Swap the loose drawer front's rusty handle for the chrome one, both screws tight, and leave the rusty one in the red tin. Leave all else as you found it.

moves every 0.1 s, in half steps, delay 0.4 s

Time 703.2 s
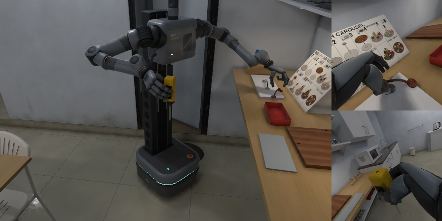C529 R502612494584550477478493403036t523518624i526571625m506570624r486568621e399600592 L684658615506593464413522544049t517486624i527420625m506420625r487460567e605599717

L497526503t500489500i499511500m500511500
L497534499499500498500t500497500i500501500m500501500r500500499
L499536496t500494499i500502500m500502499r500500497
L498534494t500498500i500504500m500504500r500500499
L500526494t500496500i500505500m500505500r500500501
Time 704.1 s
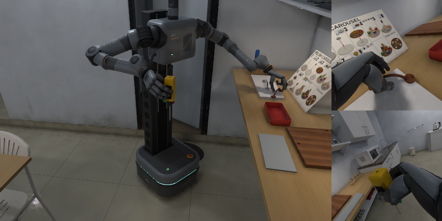C529 R502612494584550477478493403036t523518624i526571625m506570624r486568621e399600592 L684667614506593464413523544031t517477624i526430625m506430625r487460566e604607714

Lt499496500r500500501
hold
Lt500497500i500505500m500504500
Lt500496500i500505500m500505500
Lt500496500i499505500
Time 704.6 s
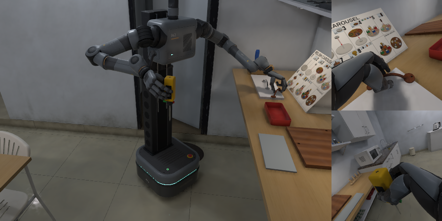C529 R502612494584550477478493403036t523518624i526571625m506570624r486568621e399600592 L684667613506593464413523544023t517472623i525433624m506432624r487460565e604608713

Lt500496500i499505500m500505500
Lt500496500i499505500m500505500
Lt500496500i499506500m500505500
Lt500496500i499506500m500505500
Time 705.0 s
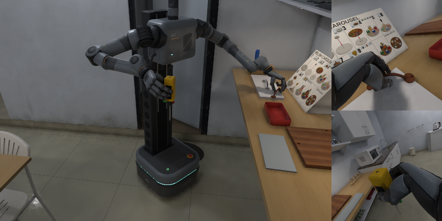C529 R502612494584550477478493403036t523518624i526571625m506570624r486568621e399600592 L684667613506593464413523544014t517469623i525439625m506438624r487460567e604608713

Lt500496500m500505500
Lt500496500
Lt500495500
Lt500496499i500503499m500502499r500500499
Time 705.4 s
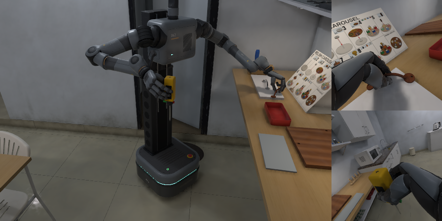C529 R502612494584550477478493403036t523518624i526571625m506570624r486568621e399600592 L684667613506593464413523544002t517464624i524445625m506444625r487460567e604608713

Lt501495498i500504498m500503499r500500497
Lt501495498i499507498
Lr500500497
L497496503r500500497e517492488
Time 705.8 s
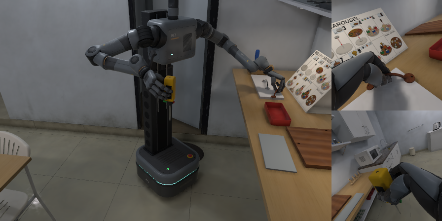C529 R502612494584550477478493403036t523518624i526571625m506570624r486568621e399600592 L684667613506593464413523544000t517460624i524448625m506448625r487460567e604608713

L497488503r500500497e519484489
L498474505e518482491
L498462505r500499498e519476493
L495448498e521472493
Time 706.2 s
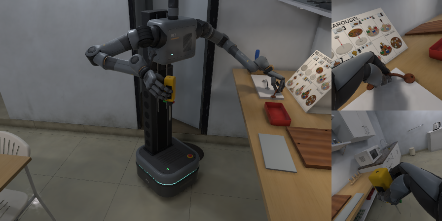C529 R502612494584550477478493403036t523518624i526571625m506570624r486568621e399600592 L684667613506593464413523544000t516461624i524450625m506450624r487460563e604607714

L490432484500498500500e523472487
L479442461500492500500e524500472
L469470431498484501500e521548448
L459494411498482501500
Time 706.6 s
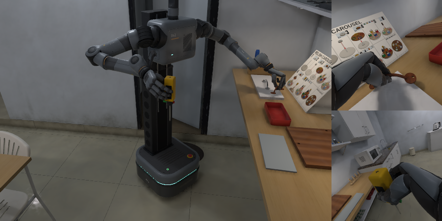C529 R502612494584550477478493403036t523518624i526571625m506570624r486568621e399600592 L684661613506593464413523544000t516461624i524450625m506451624r487459561e606603715

L456500403496482501500
L456502403496480499500
L457500405497480499500
L457500405497482499500e514554385
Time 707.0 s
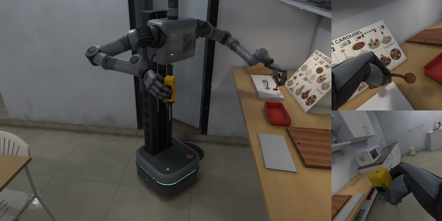C529 R502612495584550477478493403036t523518624i526571625m506570624r486568621e399600592 L678651599509593464409523535000t516461624i524450625m506451624r487459560e608607709

L457500405497482499500e510542381
L457502405498480501500e504536375
L457502405498480501500e496530372
L459502409497482499500e489520376
